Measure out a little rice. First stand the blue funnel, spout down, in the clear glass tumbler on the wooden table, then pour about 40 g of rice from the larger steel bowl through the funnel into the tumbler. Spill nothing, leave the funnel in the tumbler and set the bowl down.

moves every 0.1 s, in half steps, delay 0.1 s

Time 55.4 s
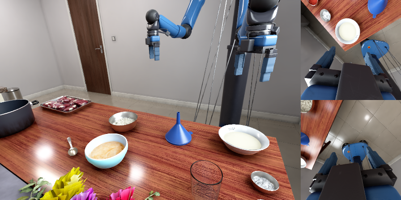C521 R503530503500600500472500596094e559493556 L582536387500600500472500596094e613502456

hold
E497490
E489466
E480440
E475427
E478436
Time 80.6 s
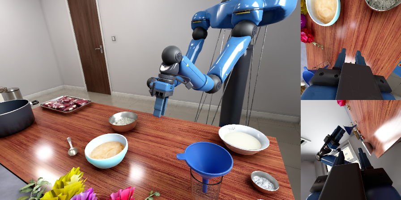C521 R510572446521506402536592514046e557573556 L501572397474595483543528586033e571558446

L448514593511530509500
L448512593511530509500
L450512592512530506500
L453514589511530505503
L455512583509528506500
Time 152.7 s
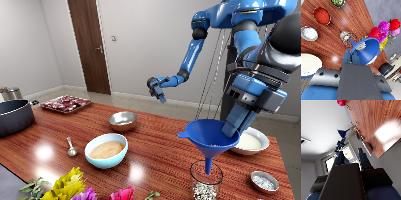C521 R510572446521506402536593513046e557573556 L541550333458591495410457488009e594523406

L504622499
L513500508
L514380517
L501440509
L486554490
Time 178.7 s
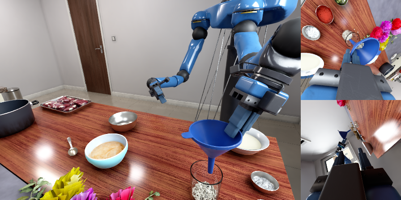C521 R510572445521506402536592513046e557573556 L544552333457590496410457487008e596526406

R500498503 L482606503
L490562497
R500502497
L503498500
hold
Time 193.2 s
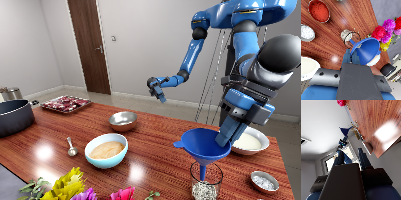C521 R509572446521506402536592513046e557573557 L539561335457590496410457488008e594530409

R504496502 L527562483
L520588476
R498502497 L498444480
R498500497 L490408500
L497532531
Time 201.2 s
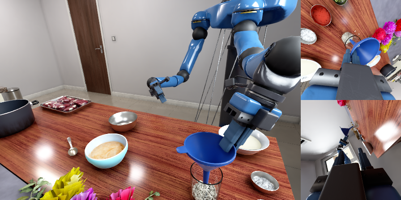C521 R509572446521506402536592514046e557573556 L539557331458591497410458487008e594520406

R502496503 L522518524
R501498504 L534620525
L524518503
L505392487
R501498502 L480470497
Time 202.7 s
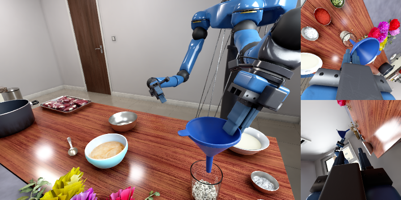C521 R509572447521506402536592513046e557573556 L541561333458591497410458488008e595526407

L501542502
hold
R501498502 L502498503
hold
hold
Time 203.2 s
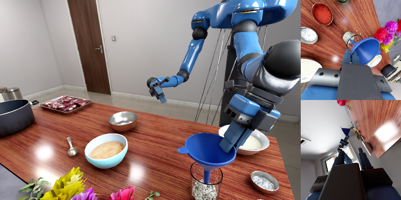C521 R510572446521506402536592513046e557573556 L541566333458591497410458487008e595529408

R500500500
L500502503
hold
L500498503
hold
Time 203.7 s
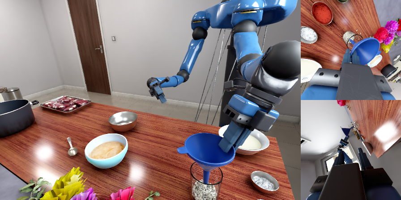C521 R510572446521506402536592513046e557573556 L541566334458591497410458487008e595530408

hold
L499502506494500499500
L500504510490500500500
L499508516488500501500
L499510516487500499500
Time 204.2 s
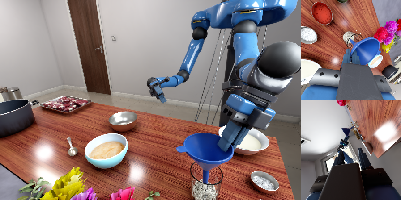C521 R510572446521506402536592513046e557573556 L541567335458591492410458489008e595535410

L500514514490500500500
L498514511493500500500
L500514507494500499500
L500510503
L501508502
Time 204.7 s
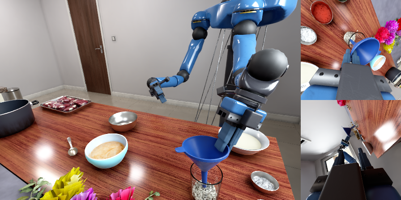C521 R510572446521506402536592513046e557573556 L541571338459590485410458493008e595545416

L501508502500500500518
hold
hold
hold
hold
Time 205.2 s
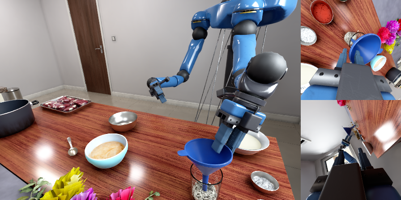C521 R510572446521506402536592513046e557573556 L541572338459590485410457493026e596546416

L500498500
hold
hold
hold
hold
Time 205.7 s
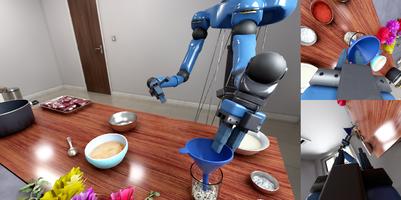C521 R510572446521506402536592513046e557573556 L541572338459590485410457493026e595546416

L502498499
hold
hold
hold
L506488501
L512476504
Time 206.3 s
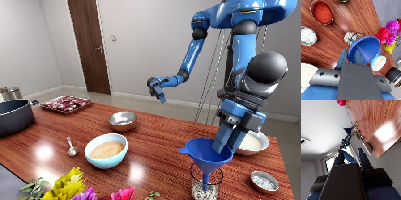C521 R510572446521506402536592513046e557573556 L541572338459590485410457493026e595546416

L518462505499498498500
L522454507498494497500
L525446504495492496500
L524448503494492495500
L521454502495492493500
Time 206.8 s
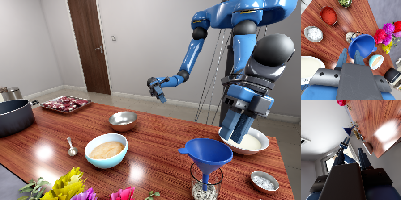C521 R510572446521506402536592513046e557573556 L546561339461590481409459490026e596545416

L516466501497494495500
L508482501
L503494500
hold
hold
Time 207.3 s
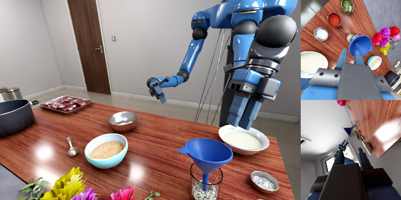C521 R510572446521506402536592513046e557573556 L550554339465591477409462488026e596544415

hold
hold
hold
hold
hold
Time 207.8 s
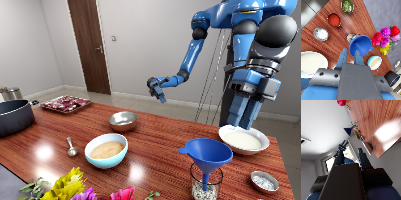C521 R510572446521506402536592513046e557573556 L550554339465591477409462488026e596544415

hold
hold
hold
hold
hold
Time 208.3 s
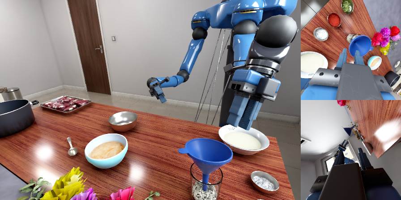C521 R510572446521506402536592513046e557573556 L550554339465591477409462488026e596544415

done
